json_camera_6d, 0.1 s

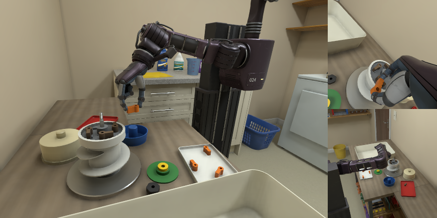R -84 -10 459, 6 97 24, -79 19 -59, 18, tips 12 18 104, 12 60 105, 5 37 53, -8 36 47, -18 35 42. Base. Camera 1139, 4 -94 -34
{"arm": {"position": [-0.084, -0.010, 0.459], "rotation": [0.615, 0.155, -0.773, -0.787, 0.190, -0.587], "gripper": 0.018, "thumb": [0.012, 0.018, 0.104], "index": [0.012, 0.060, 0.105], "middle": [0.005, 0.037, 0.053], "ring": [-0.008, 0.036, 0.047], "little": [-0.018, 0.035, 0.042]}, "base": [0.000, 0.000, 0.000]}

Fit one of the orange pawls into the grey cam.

{"arm": {"position": [-0.124, -0.030, 0.448], "rotation": [0.471, 0.180, -0.864, -0.882, 0.130, -0.454], "gripper": 0.003, "thumb": [0.013, 0.028, 0.102], "index": [0.014, 0.049, 0.103], "middle": [0.005, 0.038, 0.053], "ring": [-0.008, 0.035, 0.048], "little": [-0.018, 0.035, 0.042]}, "base": [0.000, 0.000, 0.000]}
